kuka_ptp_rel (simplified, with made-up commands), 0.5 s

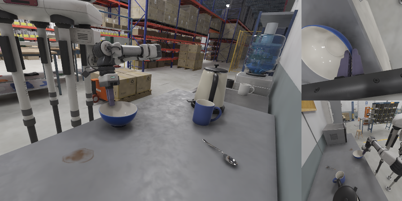R joints 8 102 80 129 92 87 12, 370 -408 64, 15 -26 -95, -47 83 -30, 4. Torso joints 606. Camera 452 -1009 321, 14 92 -37, 99 -11 8

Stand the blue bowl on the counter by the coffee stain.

PTP_REL {A1 -0.01, A2 1.46, A3 -4.26, A4 -1.40, A5 -3.79, A6 2.47, A7 1.09}
GRIP(0.1)
